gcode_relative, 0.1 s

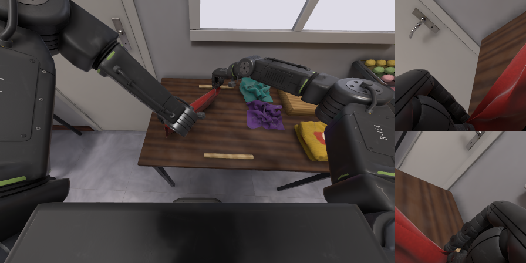R 660 -86 902, 14 16 -98, 65 73 22, 0, tips 13 33 104, 21 41 105, 3 40 105, -11 38 102, -23 40 92. L 447 107 903, 15 16 -98, -84 -51 -21, 0, tips 12 -30 104, 14 -42 105, 5 -41 105, -10 -38 102, -23 -40 92. Base. Head 0 58. Camera 123 -1 1337, 53 0 -85, 0 -100 0

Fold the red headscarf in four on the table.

T1 G91 G1 X-4.4 Y-4.8 Z-5.0 A-0.4 B0.5 C0.0 S0.0
T2 G91 G1 X-3.8 Y-4.4 Z-5.3 A-0.3 B0.4 C-0.1 S0.0
